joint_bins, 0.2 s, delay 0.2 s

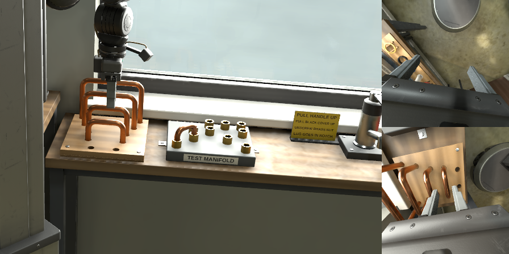R joints 1 105 -41 122 -48 -7 67, 250 -567 871, 0 -1 -100, -73 69 0, 32. L joints 135 -14 -112 121 -39 21 -134, 313 -50 1047, 0 0 -100, 0 100 0, 110. Torso joints 753. Camera -808 352 1445, 59 -69 -41, -73 -68 9

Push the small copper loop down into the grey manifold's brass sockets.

128 127 128 127 128 128 128 73 128 128 128 128 128 128 128 255 128
